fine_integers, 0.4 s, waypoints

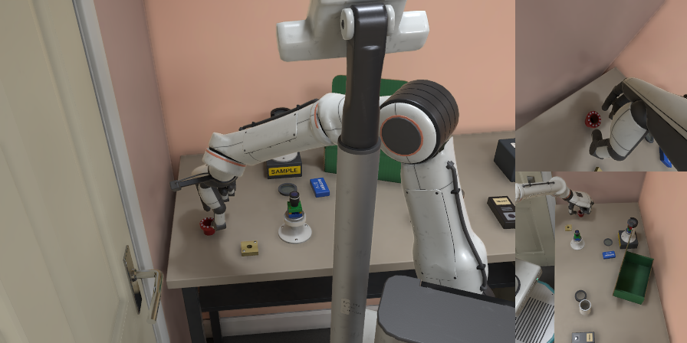R 269 569 44, 0 0 -100, 74 67 0, 33, tips 22 29 161, 22 104 162, 8 62 106, -14 57 94, -30 56 84. Base. Camera -612 58 854, 76 33 -56, 36 -93 -5
26915,56919,4388,12792,28655,-24,3254,2214,2937,16067,2236,10430,16173,845,6213,10567,-1397,5724,9386,-3008,5565,8439,0,0,0

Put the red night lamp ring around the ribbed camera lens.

26747,57855,1823,12803,28655,-31,3227,2233,2914,16034,2235,10441,16178,838,6227,10504,-1402,5729,9400,-3058,5568,8428,-1,-3,0
